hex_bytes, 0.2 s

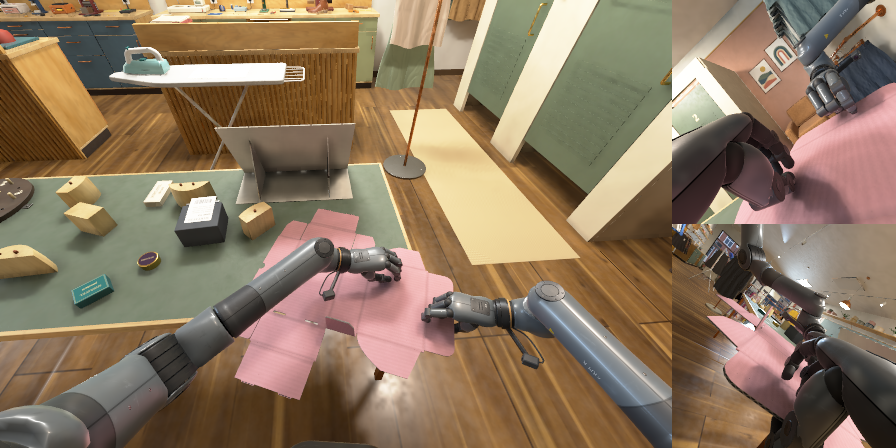R 240 631 283, -50 85 15, -82 -52 23, 25, tips 17 18 108, 27 75 109, 6 44 75, -13 40 67. L 145 608 395, 58 81 7, -80 59 -9, 5, tips 18 -42 121, 25 -63 125, 6 -63 124, -14 -63 121. Base. Head 3 46. Camera 626, 0 71 70, 100 0 0

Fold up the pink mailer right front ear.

802861795800800800BD7800800800800800800800800800800800800807830830800800800A597F683C7F8800800800800800800800800800800800800800800
